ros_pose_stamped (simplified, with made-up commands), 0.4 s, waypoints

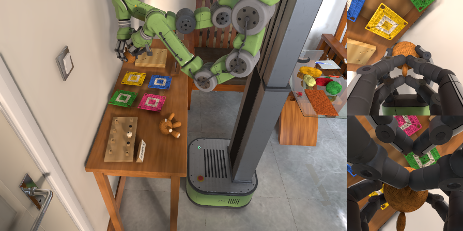R 566 -100 984, -8 30 -95, 68 72 17, 43, tips 20 -28 145, 18 30 145, -18 31 145, -18 -29 145. L 533 -73 1040, 49 -40 -77, 78 59 19, 0, tips 18 7 146, 18 -6 146, -18 -6 146, -18 7 146. Base. Camera 301 984 1643, 2 -72 -70, -100 -5 2
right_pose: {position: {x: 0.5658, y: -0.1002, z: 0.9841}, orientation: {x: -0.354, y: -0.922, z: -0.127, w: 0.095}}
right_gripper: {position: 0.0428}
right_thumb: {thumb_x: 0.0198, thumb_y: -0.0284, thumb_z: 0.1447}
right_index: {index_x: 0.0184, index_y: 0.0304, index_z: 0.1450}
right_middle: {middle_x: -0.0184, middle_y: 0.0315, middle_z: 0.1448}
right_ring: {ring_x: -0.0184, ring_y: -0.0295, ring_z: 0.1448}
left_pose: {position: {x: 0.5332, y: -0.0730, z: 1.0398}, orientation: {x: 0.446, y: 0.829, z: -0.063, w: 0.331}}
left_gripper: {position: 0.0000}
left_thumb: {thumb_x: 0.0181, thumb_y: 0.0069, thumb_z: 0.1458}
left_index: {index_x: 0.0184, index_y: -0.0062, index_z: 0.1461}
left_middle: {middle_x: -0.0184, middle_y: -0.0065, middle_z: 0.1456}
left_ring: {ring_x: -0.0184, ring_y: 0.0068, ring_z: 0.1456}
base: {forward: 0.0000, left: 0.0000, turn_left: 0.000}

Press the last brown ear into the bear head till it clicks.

right_pose: {position: {x: 0.5658, y: -0.0985, z: 0.9882}, orientation: {x: -0.354, y: -0.921, z: -0.133, w: 0.097}}
right_gripper: {position: 0.0280}
right_thumb: {thumb_x: 0.0176, thumb_y: 0.0136, thumb_z: 0.1245}
right_index: {index_x: 0.0204, index_y: -0.0286, index_z: 0.1080}
right_middle: {middle_x: -0.0164, middle_y: -0.0285, middle_z: 0.1018}
right_ring: {ring_x: -0.0164, ring_y: 0.0285, ring_z: 0.1018}
left_pose: {position: {x: 0.5358, y: -0.0745, z: 1.0301}, orientation: {x: 0.445, y: 0.830, z: -0.062, w: 0.330}}
left_thumb: {thumb_x: 0.0181, thumb_y: 0.0047, thumb_z: 0.1450}
left_index: {index_x: 0.0184, index_y: -0.0026, index_z: 0.1444}
left_middle: {middle_x: -0.0184, middle_y: -0.0030, middle_z: 0.1450}
left_ring: {ring_x: -0.0184, ring_y: 0.0033, ring_z: 0.1449}
base: {forward: 0.0000, left: 0.0001, turn_left: 0.000}
